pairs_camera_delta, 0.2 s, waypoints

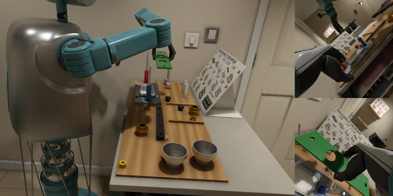R 75 -205 1180, -7 91 42, 100 5 5, 62, tips 15 9 124, 21 86 125, 4 86 125. L -207 -192 1355, 35 89 28, -90 24 35, 54, tips 15 -12 125, 21 -81 126, 4 -82 125. Base. Camera 532, 7 -91 -41

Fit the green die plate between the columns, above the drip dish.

R: position x=-25 y=-41 z=+21 rotation rx=-0.2 ry=-0.2 rz=-0.5 grip=-15 thumb thumb_x=+2 thumb_y=+34 thumb_z=-7 index index_x=+0 index_y=-22 index_z=-3 middle middle_x=+0 middle_y=-13 middle_z=-2 | L: position x=+0 y=-1 z=+0 grip=+1 thumb thumb_x=+0 thumb_y=+0 thumb_z=+0 index index_x=+0 index_y=+0 index_z=+0 middle middle_x=+0 middle_y=+0 middle_z=+0 | base forward=+0 left=+0 turn_left=+0.0
